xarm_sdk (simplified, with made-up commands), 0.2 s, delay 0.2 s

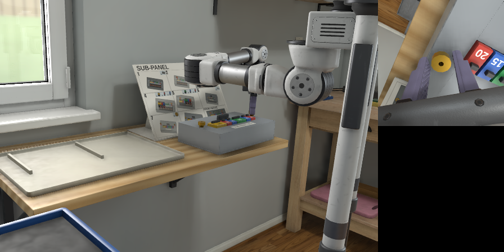R 520 -426 99, 1 2 -100, -38 93 1, 32. Base. Camera 58 1036 407, 44 -87 -24, -89 -46 4
arm.set_servo_cartesian([520.2, -425.7, 98.6, 179.3, 0.7, -158.0])
arm.set_gripper_position(250)
base.move(0.0, 0.0, 0.0)

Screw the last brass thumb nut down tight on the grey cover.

arm.set_servo_cartesian([519.7, -425.7, 97.8, 180.2, 0.9, -104.0])
base.move(0.1, -0.1, 0.0)
